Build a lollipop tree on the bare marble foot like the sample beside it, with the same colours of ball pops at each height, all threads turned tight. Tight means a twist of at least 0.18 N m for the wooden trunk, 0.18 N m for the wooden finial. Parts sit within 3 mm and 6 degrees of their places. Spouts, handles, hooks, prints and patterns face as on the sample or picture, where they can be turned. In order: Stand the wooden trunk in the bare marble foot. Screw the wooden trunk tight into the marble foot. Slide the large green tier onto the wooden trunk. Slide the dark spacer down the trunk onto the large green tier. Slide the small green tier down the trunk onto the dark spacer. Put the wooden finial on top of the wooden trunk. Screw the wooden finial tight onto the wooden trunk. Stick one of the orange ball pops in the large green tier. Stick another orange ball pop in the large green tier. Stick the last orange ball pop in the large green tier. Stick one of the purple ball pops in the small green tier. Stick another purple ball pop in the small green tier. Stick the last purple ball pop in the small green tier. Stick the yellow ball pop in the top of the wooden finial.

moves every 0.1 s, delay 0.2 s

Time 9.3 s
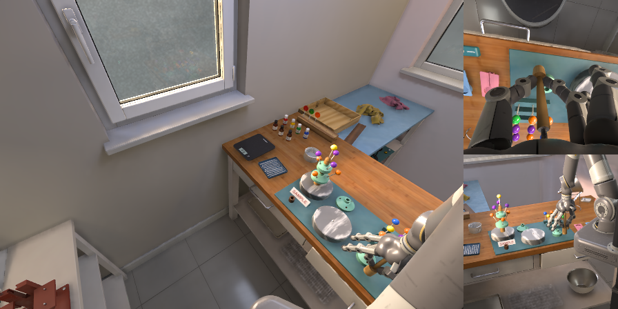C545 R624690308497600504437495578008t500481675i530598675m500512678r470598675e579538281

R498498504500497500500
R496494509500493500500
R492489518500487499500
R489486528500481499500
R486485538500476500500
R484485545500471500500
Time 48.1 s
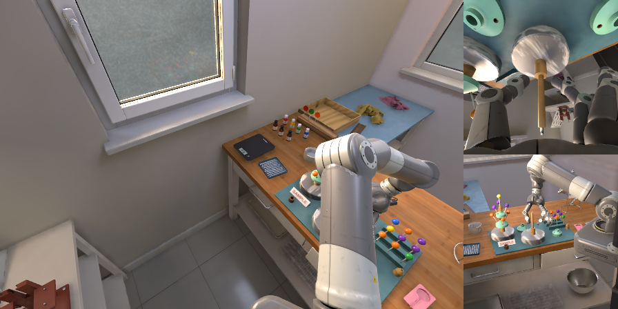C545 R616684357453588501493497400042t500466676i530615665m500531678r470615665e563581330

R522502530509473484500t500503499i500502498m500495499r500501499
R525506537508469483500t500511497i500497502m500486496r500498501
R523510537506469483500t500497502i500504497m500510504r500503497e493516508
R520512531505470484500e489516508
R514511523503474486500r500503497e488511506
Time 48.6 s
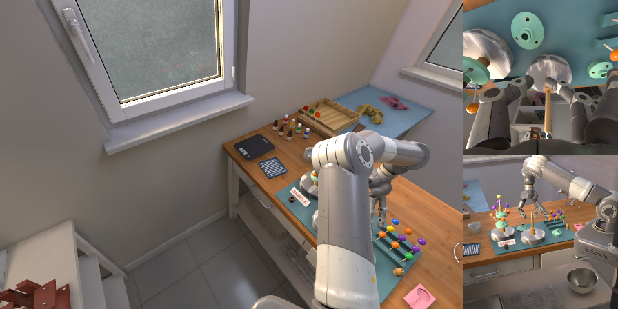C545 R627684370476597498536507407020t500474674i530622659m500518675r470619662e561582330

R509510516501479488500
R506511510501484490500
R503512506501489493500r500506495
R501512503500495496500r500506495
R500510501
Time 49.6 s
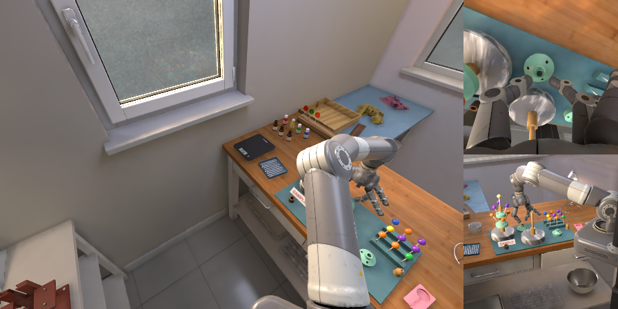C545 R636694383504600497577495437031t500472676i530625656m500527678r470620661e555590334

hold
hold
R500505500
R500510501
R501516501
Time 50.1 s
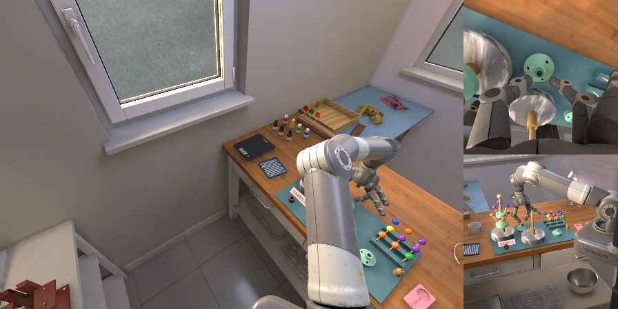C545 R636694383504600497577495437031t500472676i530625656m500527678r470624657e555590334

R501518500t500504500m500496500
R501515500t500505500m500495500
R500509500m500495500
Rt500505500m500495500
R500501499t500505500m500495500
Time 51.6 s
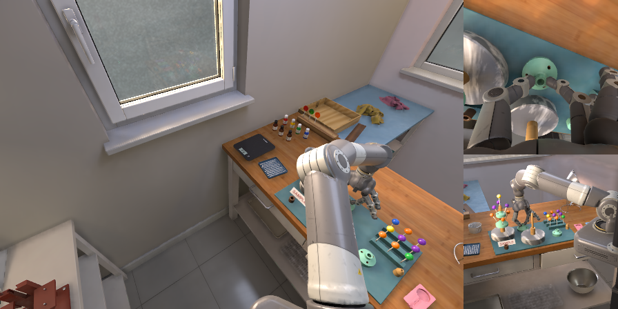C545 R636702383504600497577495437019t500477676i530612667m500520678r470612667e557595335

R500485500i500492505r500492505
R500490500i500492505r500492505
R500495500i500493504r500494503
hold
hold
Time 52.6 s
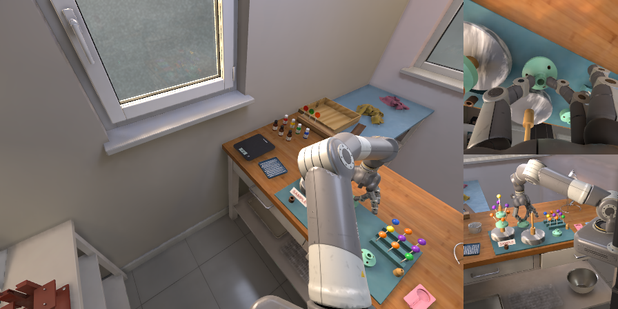C545 R635692381504600497583495445019t500477676i530597676m500520678r470596676e555588333

R488453480500467501500
R484451481500467500500
R482451483500468500500
R478451486499469500500
R476453487499470499500
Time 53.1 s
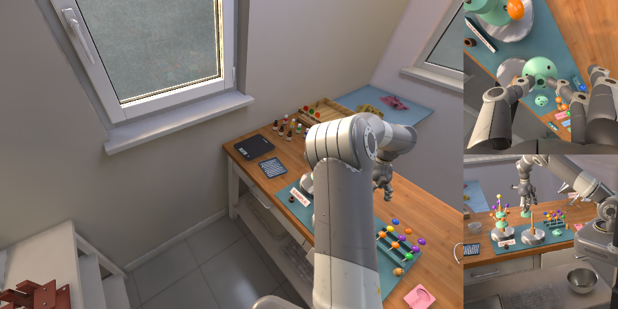C545 R628668371505600502600495499019t500477676i530597676m500520678r470596676e550564321

R473461484500471499500
R472470480499472500500
R475481479499476500500
R480493481499480499500e494483472
R486503486499487500500e495491484
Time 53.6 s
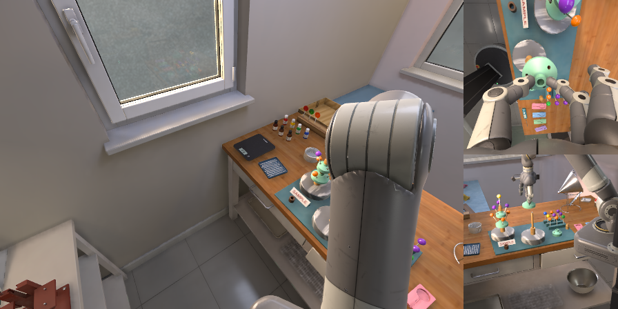C545 R615647362505600505585493553019t500477676i530597676m500520678r470596676e545542299

R491509492499493500500
R497511496499497500500
R499509499
R500504500
hold
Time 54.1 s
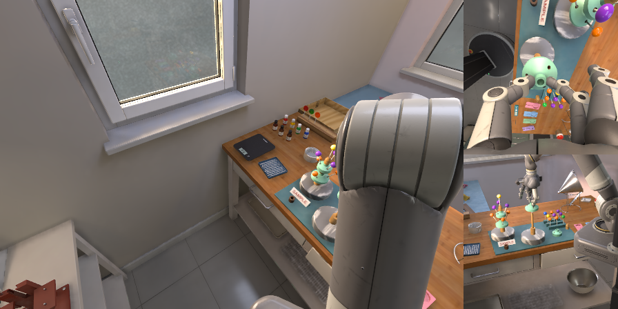C545 R609650356505600505574493567019t500477676i530597676m500520678r470596676e543536290

hold
hold
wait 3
R500504500
R500508500
R500511501501500500500
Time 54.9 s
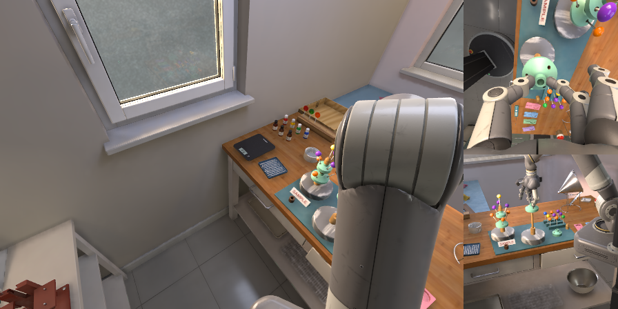C545 R609650357505600505574493567019t500477676i530597676m500520678r470596676e543537291

R500511500
R500512499
R500515499
R500521500
R500527501
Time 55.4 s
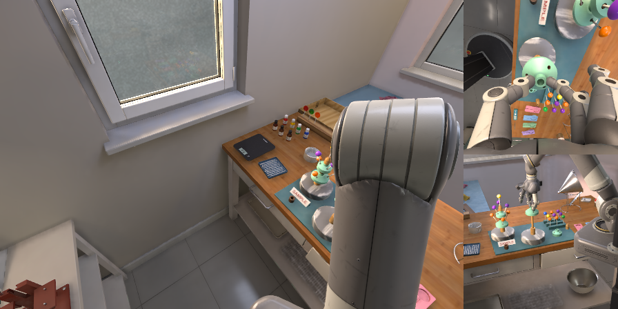C545 R609657357505600506574493567019t500477676i530597676m500520678r470596676e544538293

R500530500
R500531499
R500529500
R500525500
R500519500
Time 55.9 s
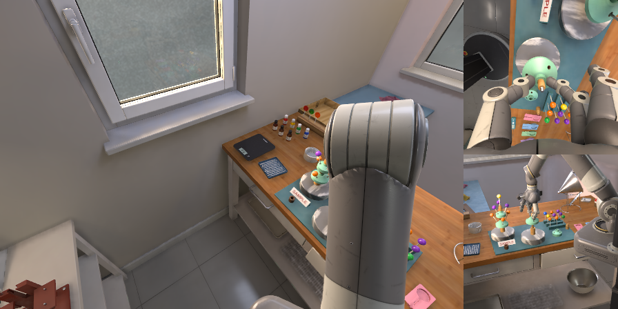C545 R609673357505600505574493567019t500477676i530597676m500520678r470596676e545544301

R500513500e500507508
R500508499
R500505500
R500503500
hold
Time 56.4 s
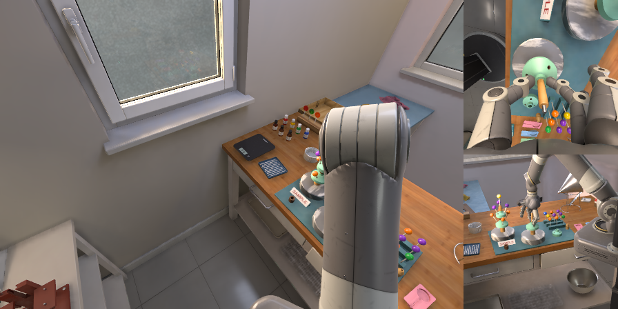C545 R609681357505600506574493567019t500477676i530597676m500520678r470596676e547548306

hold
Rt500504499m500493498
Rt500499500m500499500
Rt500498500m500501500
R500500500t500497500m500503500
R500496499t500496500m500504500
R500489499t500495500i500508496m500506500r500508496
R500480500i500516491m500504500r500517490
R500472500i500521487r500517490
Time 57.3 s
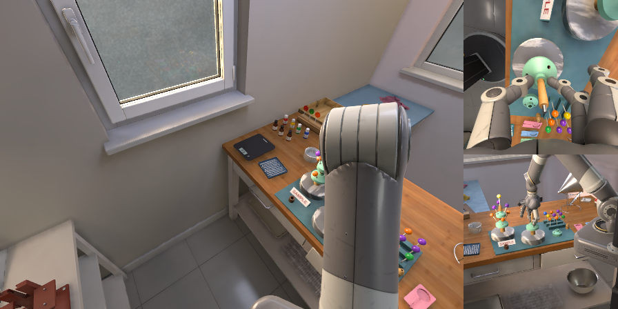C545 R609681357505600506574493567026t500474676i530597676m500524678r470596676e547548306

R500469500i500517488r500516489
R499469500i500511491r500514489
R497473501499499500500i500508493r500511491
R492478501499497500500t500499500i500505496m500501500
R482481503499494500500i500505496
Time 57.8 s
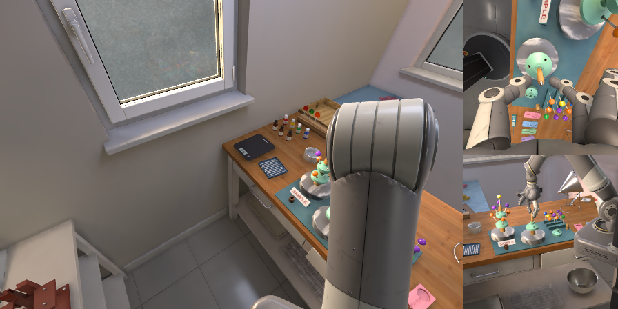C545 R608665357505600506574492567033t500471676i530619662m500527678r470619661e545542298

R472484504499490500500i500504496
R462489508499486500500r500501499e488493486
R457495511499483500500i500502498e487495490
R458505514499481500500i500504496e489500498
R461515516499481500500
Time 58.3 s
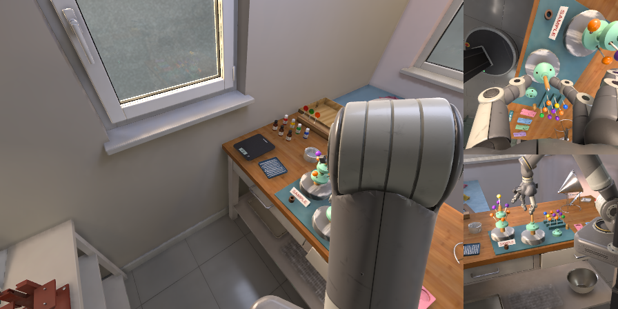C545 R594656360504600506560493580034t500470676i530621660m500528678r470624657e540536290

R465527518499481500500
R470535521500481500500i500503497
R476539524500482500500
R483541526500484500500
R491542528500486501500
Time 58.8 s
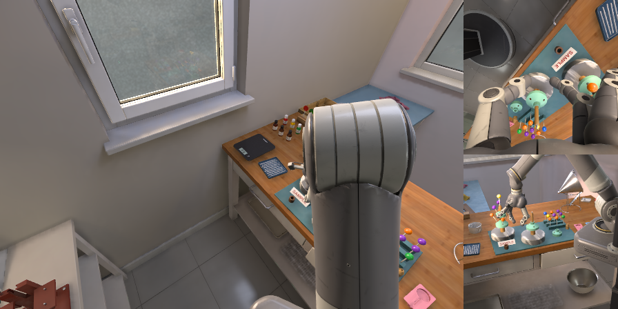C545 R574669370503600505527494596034t500470676i530621660m500528678r470625657e535540295

R498541529500488501500i500503497
R504537528501491501500
R507532524502494501500e509527526
R507526518501496501500i500503497
R505521512501498501500
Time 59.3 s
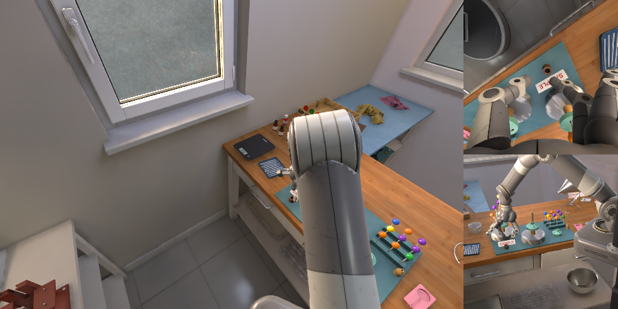C545 R571691385501600504504496600034t500470676i530620661m500528678r470625657e537556313

R504515506i500503497
R502510501501500500500i500503497
Ri500503497
Ri500503497
hold
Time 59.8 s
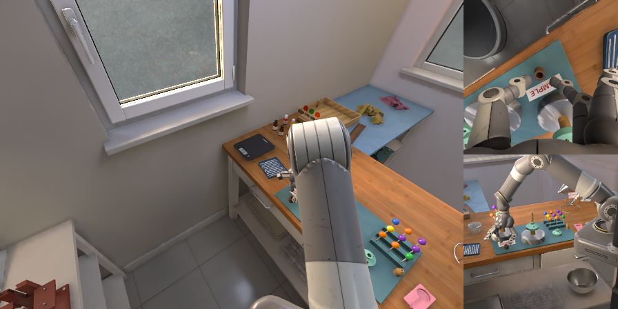C545 R573700389500600505500495600034t500470676i530618663m500528678r470625657e540564321

hold
hold
R500505500i500506495
R501510500
R501515500
R500517500t500504500i500508493m500495500
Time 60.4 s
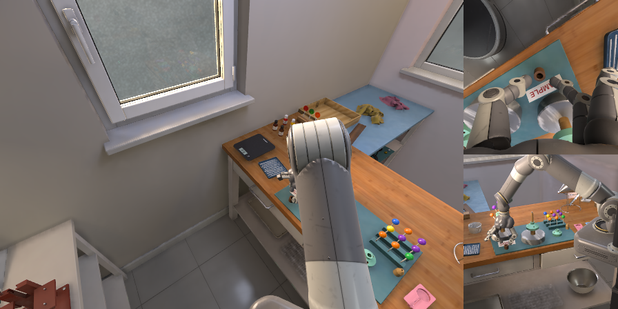C545 R573702389500600505500495600034t500470676i530616664m500528678r470625657e540565321

R500514500
R500509499t500505500i500506495m500494500
Rt500504500m500494500
R500501500t500504500m500494500
Rt500500501m500498499
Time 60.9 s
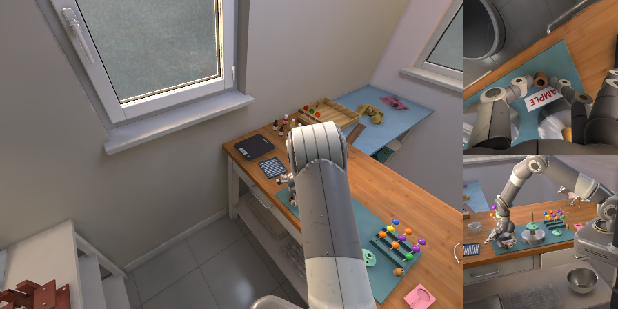C545 R573709389500600505500495600025t500474676i530624658m500523678r470625657e541569324

R500500500t500503499i500499501m500495498r500498502
Rt500506498i500495504m500491496r500494505
Rt500508497i500492507m500489496r500493506
R500497500i500492506r500492506
R500493500t500508497i500492506m500489496r500492506
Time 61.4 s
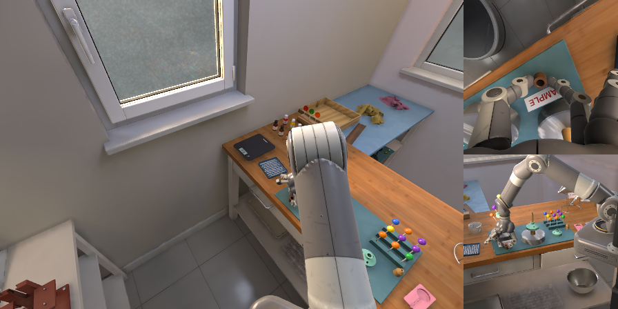C545 R573709389500600505500495600022t500475676i530622660m500520678r470621660e541569324

R500487500i500492506r500492506
R500483500t500507498i500492505r500492505
R500486500i500492505m500488496r500492505
R500491500i500492505r500492505
R500496500i500492505r500492505
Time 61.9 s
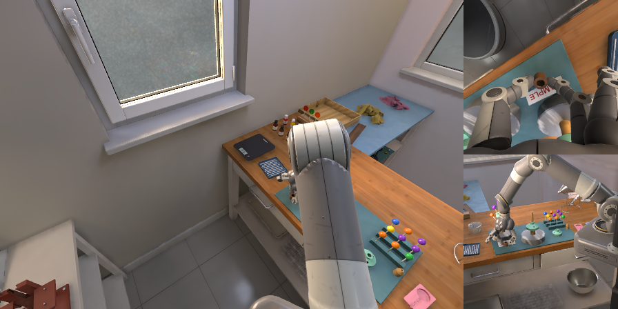C545 R573703389500600505500495600021t500476675i530609669m500520678r470610668e541566322

Ri500492504r500492505
Ri500495503r500492504
hold
R500499499i500497501
R500495497500501500500i500499500r500497501
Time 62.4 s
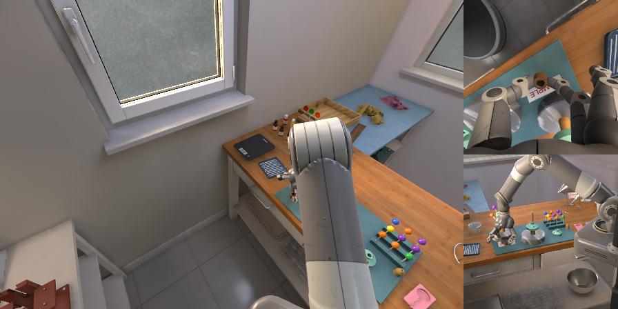C545 R573701389500600505500495600021t500476675i530599675m500520678r470598675e540565321

R499490495
R497481490500503500500i500497501
R495472486499505500500
R495463481499507500500e486475476
R496457478499509499500
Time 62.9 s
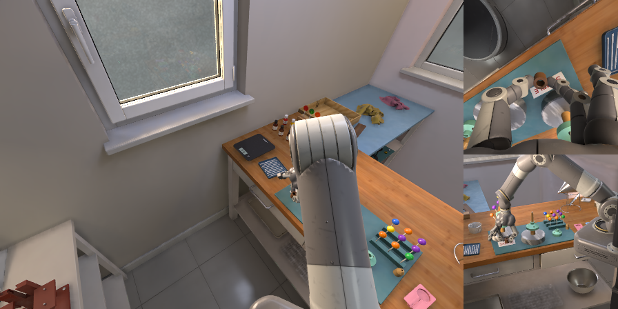C545 R572695386500600505504495600021t500476675i530596676m500520678r470594676e539561318

R499454476499512500500
R504454475499515500500
R512457476499520500500
R517459477499525500500
R525465478499529500500
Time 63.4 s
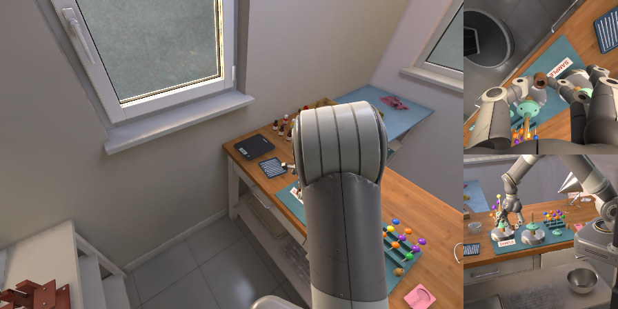C545 R572671374502600505527495596021t500476675i530594676m500520678r470594676e534545301

R532471480499532501500
R539476482499533501500e502496495
R544481483499532500500
R542488486499527500500
R539494489499522500500
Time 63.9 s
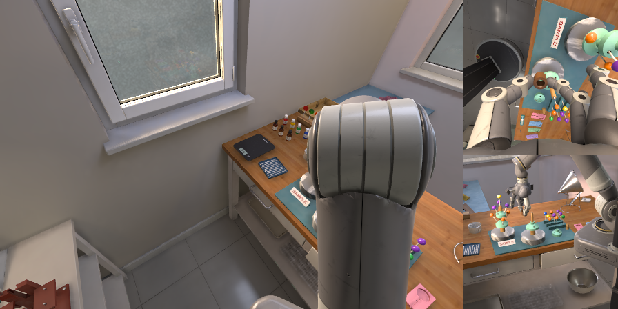C545 R589654362503600503576496565021t500476675i530594676m500520678r470594676e535537290

R534499491500516499500
R527502494500510499500
R517506497500506500500
R510511498500503499500
R504511499500501499500
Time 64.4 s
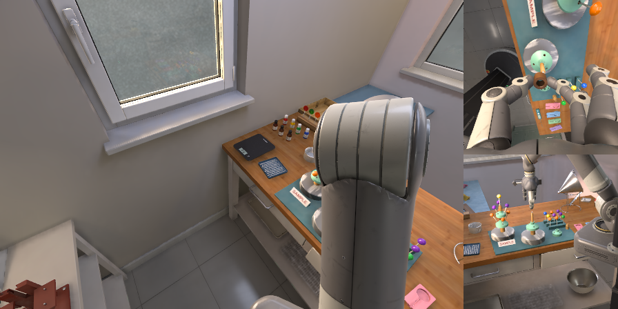C545 R607652357504600502593496537021t500476675i530594676m500520678r470594676e539540295

R500508500
R500504500
hold
hold
hold
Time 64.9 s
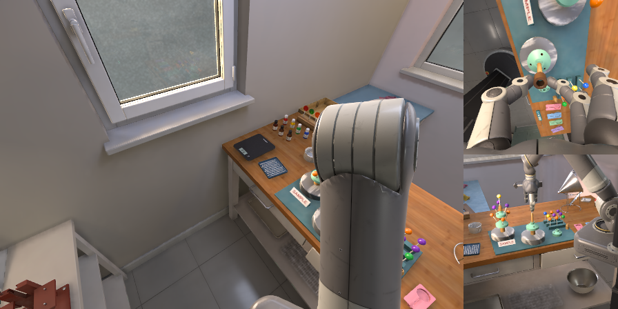C545 R609657357504600502593496535021t500476675i530594676m500520678r470594676e540542298

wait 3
R500504500
R500509500
R500512500
R500513500
R500516500
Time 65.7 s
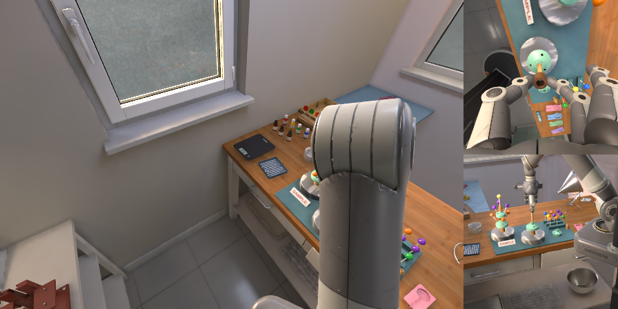C545 R609659357504600502593496535021t500476675i530594676m500520678r470594676e540542299

R500519501t500508498m500489497e499508511
R500524500e499510513
R500527500
R500522500
R500516500
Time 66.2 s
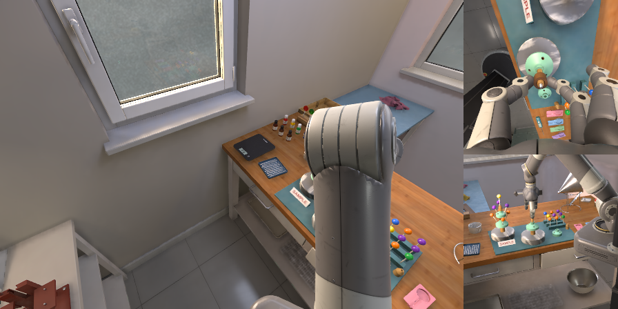C545 R609670357504600501593496535021t500476676i530594676m500521678r470594676e541546304

R500510500
R500507499
hold
R500501500
hold
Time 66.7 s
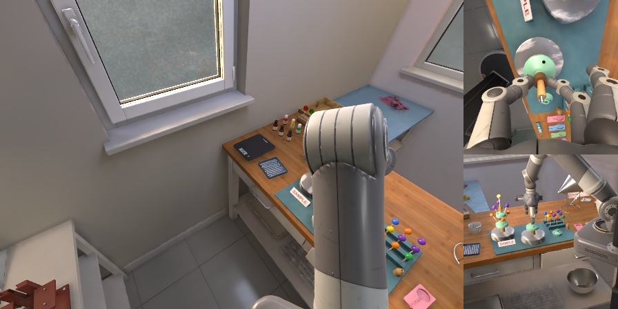C545 R609678357504600502593496535021t500476676i530594676m500521678r470594676e542550308

hold
Rt500505498m500491497
Rt500502499m500497499
Rt500499500m500501500
R500500500t500498500m500502500
R500495500t500497500m500503500
R500489500t500495500m500504500
R500480500t500494500i500515492m500506500r500514493
R500474499t500496500i500517491r500520489
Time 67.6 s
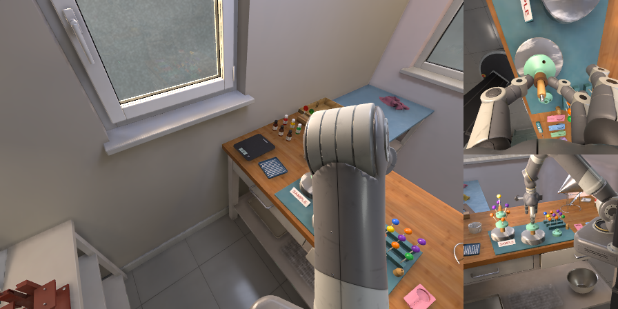C545 R609676357504600502593495535026t500474676i530594676m500523678r470594676e542549308

R501473499i500520488r500522487
R501477498500502500500i500516489r500516489
R503485494500507500500i500513490r500512491
R506493488499512501500i500510492m500498499r500508493
R510501480499520501500t500503499i500504497m500494498r500503497e497503503
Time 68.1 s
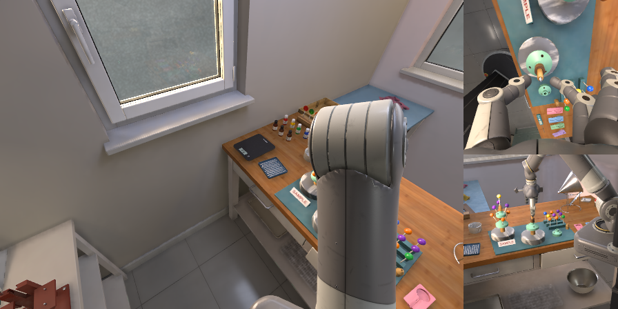C545 R609663356505600502594495532036t500469676i530617663m500529679r470618663e540544301

R515508473500527501500t500502500i500503497m500498500r500502498e496506506
R519516468500532500500i500499500m500496499r500501500e500509511
R522523467499534500500t500505499i500497503m500493498r500495504e504513517
R524528467500535500500t500500501i500503497m500501500r500501500e507518522
R523531468500536500500i500504497
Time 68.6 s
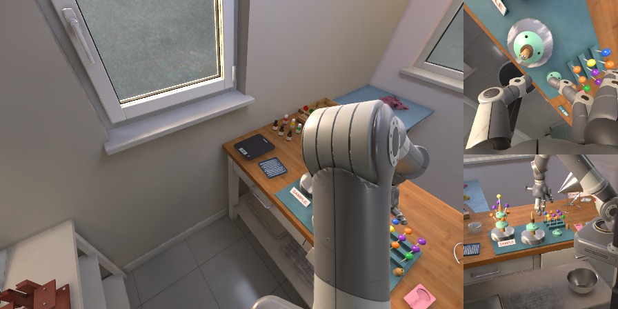C545 R617667342504600500599496485030t500471676i530620661m500525677r470625657e540545303

R521531470499535499500t500498501i500504496r500505496
R519530475499532499500r500504496
R515527480500528499500r500502498
R511523484500523499500
R507520489500517499500
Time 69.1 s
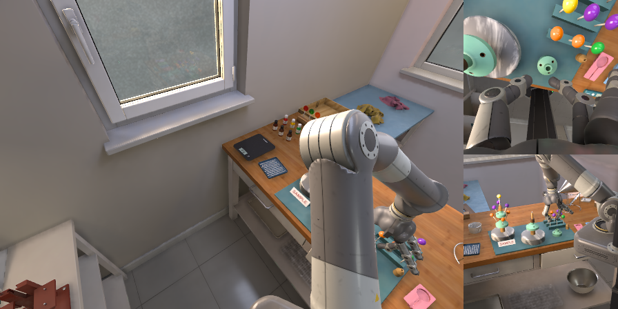C545 R629684326502600497569496428031t500471676i530624657m500526678r470624658e545558316

R504519494500511499500
R502515497500505499500
R501509499500502500500
R500503499
hold
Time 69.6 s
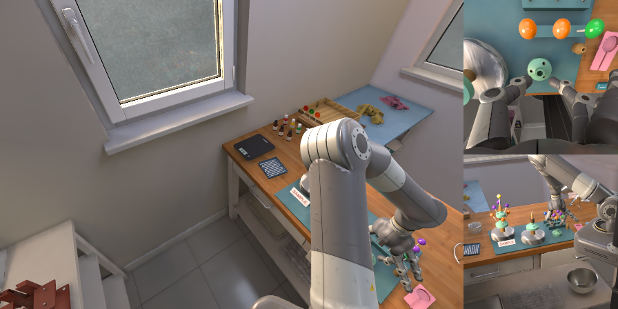C545 R632694322502600496549495413032t500471676i530625657m500526678r470625657e549567323

hold
R500500500
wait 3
R500504500
R500510500
R500515501
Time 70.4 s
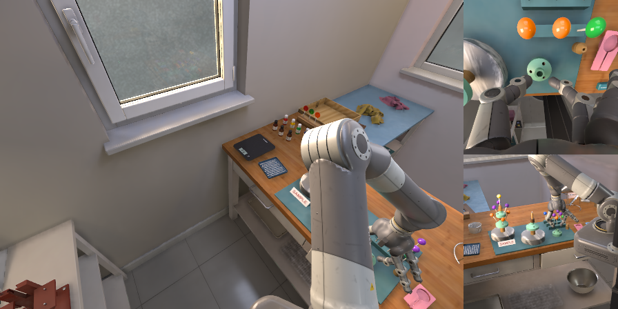C545 R632695322502600496549495413032t500471676i530625657m500526678r470625657e550568323

R500518501t500505500m500497501
R500514500t500506500m500496501
R500509500
Rt500506500m500494500
Rt500506500m500494500
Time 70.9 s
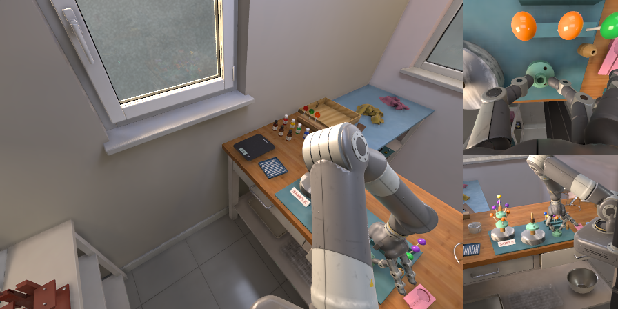C545 R632703322502600496549495413025t500475676i530625657m500524678r470625657e552572326

Rt500501500m500494500
Rt500503499i500499501m500495498r500499501
Rt500506497i500494505m500490495r500494505
Rt500510496i500493506m500486494r500493506
Ri500492506r500493506
R500498500i500492506m500486495r500492506
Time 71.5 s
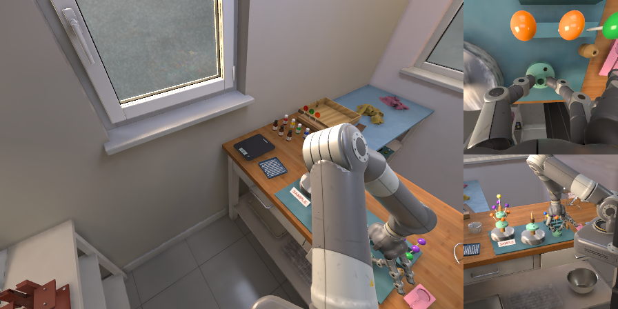C545 R632703322502600496549495413019t500478676i530622659m500520678r470622659e553572326

R500496500i500492506r500492506
R500494500i500492505r500492506
R500488499i500492505r500492505
R500484500i500492505r500492505
R500486500i500492505r500493504
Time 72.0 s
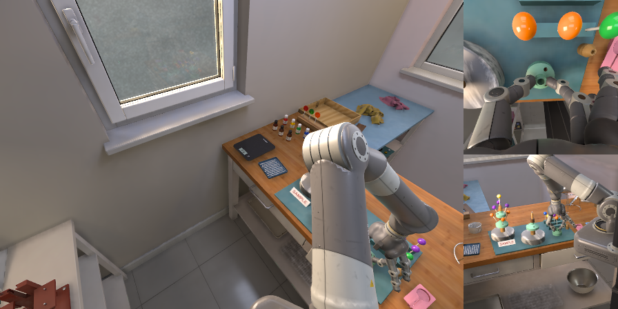C545 R632701322502600496549495413018t500479676i530610668m500520678r470611668e552571326

R501491500i500492505r500493504
R501495500i500491504r500494503
hold
Ri500495502r500496502
hold
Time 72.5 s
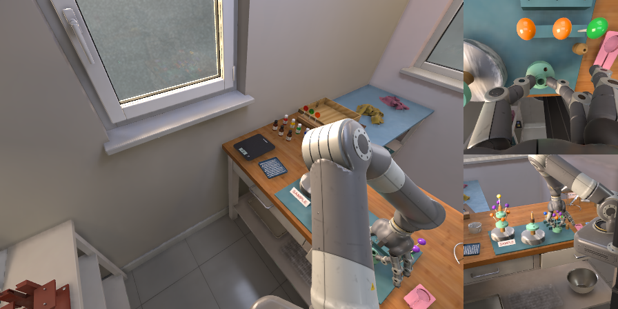C545 R632696322502600496549495413018t500479676i530598675m500520678r470600674e550568324

R499499501499499500500r500496501
R498496503500498500500e493500500
R496490506500496500500e491496497
R492480511500492500500e487487492
R489470517501490499500
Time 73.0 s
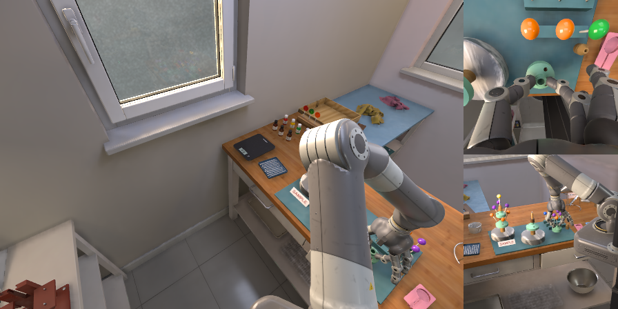C545 R631694323502600496551495414018t500479676i530594676m500520678r470595676e549568324

R485462521500489500500
R484456524500488500500
R484454524500488500500
R484453524499489501500
R484453525499490501500
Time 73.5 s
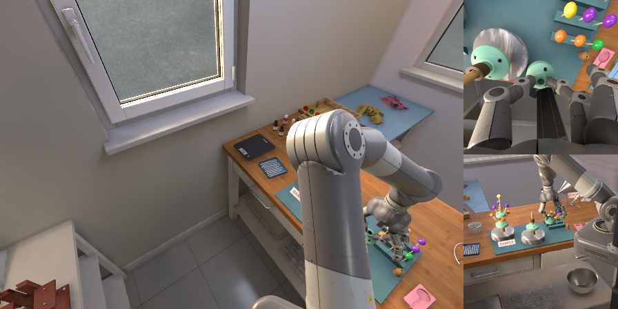C545 R624675334504600497568495426018t500479676i530594676m500520678r470595676e539558315

R484455526500490500500
R483461526500489500500
R483468526499489501500e492494490
R484479525499490501500e494499496
R486490522500491500500
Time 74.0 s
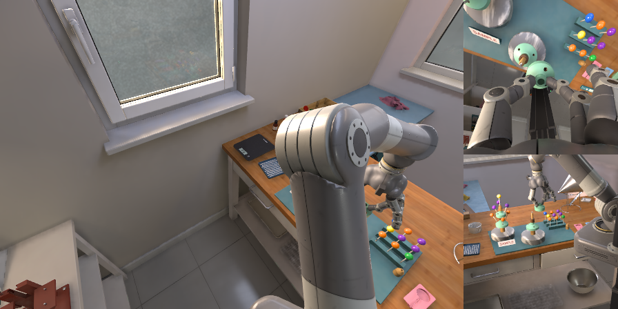C545 R615651348505600498581495442018t500479676i530594676m500520678r470595676e531548304

R490501516500494500500
R494508509500496500500
R498511505
R499509501
R500505499
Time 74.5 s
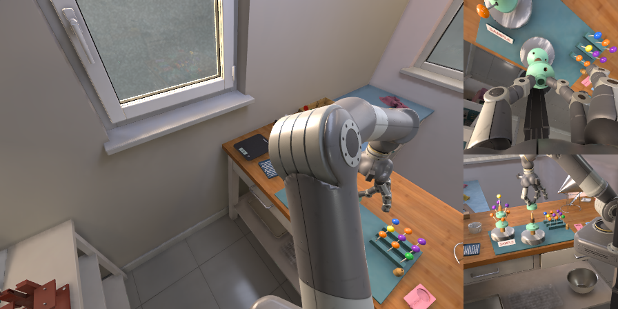C545 R609649357506600498588494453018t500479676i530594676m500520678r470595676e529548304

hold
hold
hold
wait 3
R500503500501500501500
R499507500
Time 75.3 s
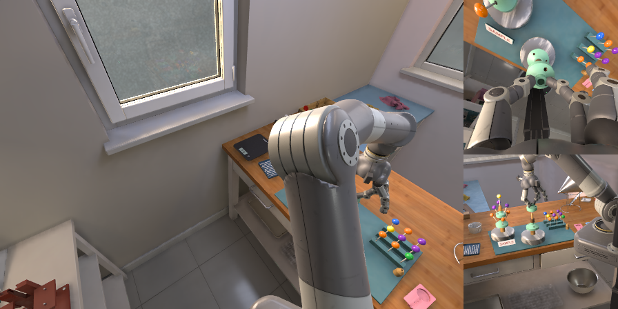C545 R609651357505600498588494453018t500479676i530594676m500520678r470595676e529549305

R500510500
R500511500
R500511500
R500512500
R500515500
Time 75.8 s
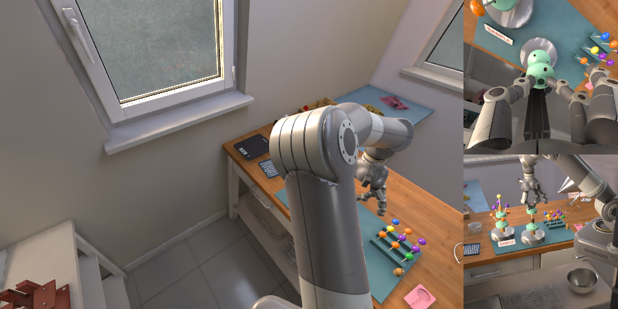C545 R609656357504600499588495453018t500479676i530594676m500520678r470595676e529550306

R500518500
R500515500
R500511500
R500507500
R500505500
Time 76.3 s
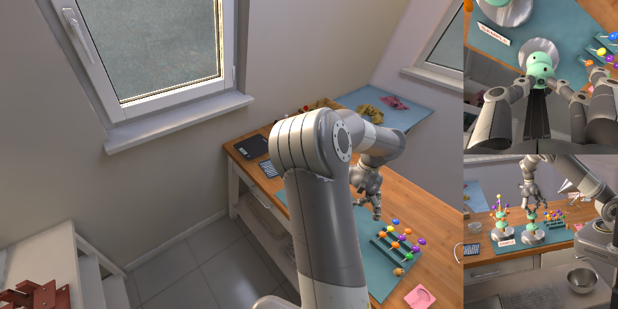C545 R609664357504600498588495453018t500479676i530594676m500520678r470595676e530553309

R500503500
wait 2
Rt500505499m500493498
Rt500499500m500499500
Rt500498500m500501500
R500500500t500497500m500503500
R500495500t500496500m500504500
R500490500t500494500i500509496m500506500r500508496
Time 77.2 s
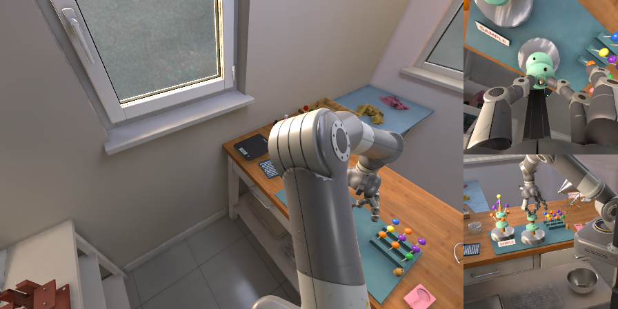C545 R609666357505600499588495453021t500477676i530594676m500521678r470595676e530554311

R500485498i500519490r500516492
R501482495i500520489m500503500r500522488
R502486487i500516489r500517489
R505493479i500512491r500513490
R512501470500499500500i500509492r500505496e504492492
